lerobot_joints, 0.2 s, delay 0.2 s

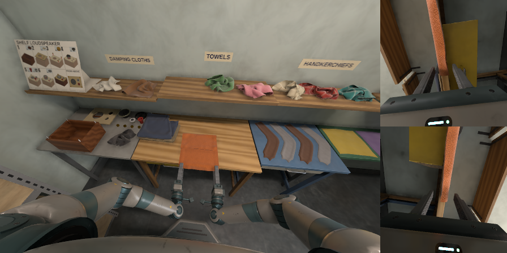R joints 28 20 -113 74 -60 -93 43, 506 -129 771, 100 0 -3, 3 0 100, 67. L joints 28 17 -113 73 -59 -93 41, 507 103 769, 100 1 -4, -4 -1 -100, 56. Torso joints 883. Base. Camera 133 8 1607, 67 7 -74, 10 -100 0
{"right_j1.pos": 28.2, "right_j2.pos": 20.2, "right_j3.pos": -113.2, "right_j4.pos": 74.3, "right_j5.pos": -60.1, "right_j6.pos": -92.6, "right_j7.pos": 42.6, "right_grip.pos": 53, "left_j1.pos": 27.9, "left_j2.pos": 17.2, "left_j3.pos": -112.6, "left_j4.pos": 72.5, "left_j5.pos": -58.8, "left_j6.pos": -92.8, "left_j7.pos": 41.5, "left_grip.pos": 44, "t1.pos": 883.1, "forward.pos": 0.0, "left.pos": 0.0, "turn_left.pos": 0.0}

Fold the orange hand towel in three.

{"right_j1.pos": 28.9, "right_j2.pos": 21.5, "right_j3.pos": -113.0, "right_j4.pos": 77.9, "right_j5.pos": -60.2, "right_j6.pos": -93.3, "right_j7.pos": 40.4, "right_grip.pos": 34, "left_j1.pos": 28.2, "left_j2.pos": 18.2, "left_j3.pos": -112.6, "left_j4.pos": 75.2, "left_j5.pos": -59.2, "left_j6.pos": -93.8, "left_j7.pos": 39.8, "left_grip.pos": 34, "t1.pos": 883.1, "forward.pos": -0.1, "left.pos": -0.2, "turn_left.pos": 0.0}
